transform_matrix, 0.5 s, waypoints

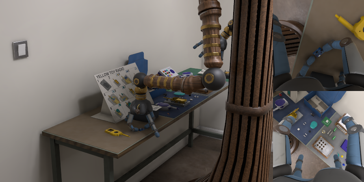R 350 -443 271, 57 26 -78, 6 -96 -27, 195, tips 0 -110 179, 109 0 179, 0 109 179, -109 0 179. L 369 358 0, -1 0 -100, 36 93 0, 44, tips 0 32 162, 145 0 159, 0 -31 162, -146 0 158. Base. Camera -669 1949 783, 53 -80 -28, -83 -56 -1
right matrix: 0.822 0.065 0.565 0.350 -0.102 -0.961 0.258 -0.443 0.560 -0.270 -0.783 0.271; gripper: 0.195; thumb: 0.000 -0.110 0.179; index: 0.109 0.000 0.179; middle: 0.000 0.109 0.179; ring: -0.109 0.000 0.179
left matrix: -0.931 0.365 -0.009 0.369 0.365 0.931 0.002 0.358 0.009 -0.001 -1.000 0.000; gripper: 0.044; thumb: 0.000 0.032 0.162; index: 0.145 0.000 0.159; middle: 0.000 -0.031 0.162; ring: -0.146 0.000 0.158
base: 0.000 0.000 0.000

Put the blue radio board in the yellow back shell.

right matrix: 0.823 0.064 0.564 0.350 -0.102 -0.961 0.259 -0.443 0.559 -0.271 -0.784 0.272
left matrix: -0.931 0.364 -0.011 0.369 0.364 0.931 0.002 0.358 0.011 -0.002 -1.000 -0.003; gripper: 0.031; thumb: 0.000 0.028 0.160; index: 0.131 0.000 0.169; middle: 0.000 -0.024 0.158; ring: -0.133 0.000 0.167
